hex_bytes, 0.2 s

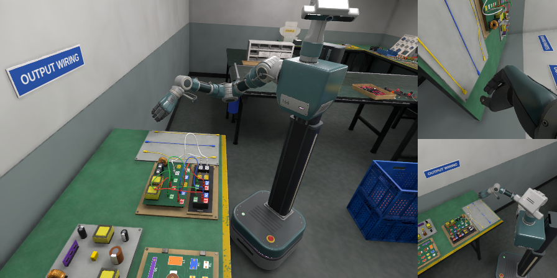R -228 535 1006, -64 77 2, -3 0 -100, 10, tips 15 33 124, 16 60 125, 4 58 124, -12 58 120, -27 60 108. Base. Camera 1425, 3 54 84, 100 -5 0

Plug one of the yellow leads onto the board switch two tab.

869804871800800800FEE80A86B7DA80E7927D88107935D381976E59183973F5C2800800800
